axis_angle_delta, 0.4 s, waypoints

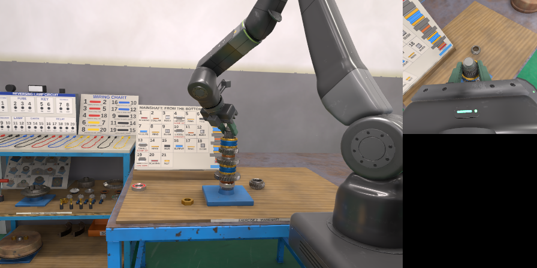R 532 209 257, 52 -50 -69, -70 -72 0, 35. Base. Camera -460 409 403, 98 -10 -16, -10 -99 3

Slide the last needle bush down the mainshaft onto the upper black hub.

position: 0.0 0.0 -0.1; rotation: -0.09 0.08 -0.99 0.5; gripper: 4.9
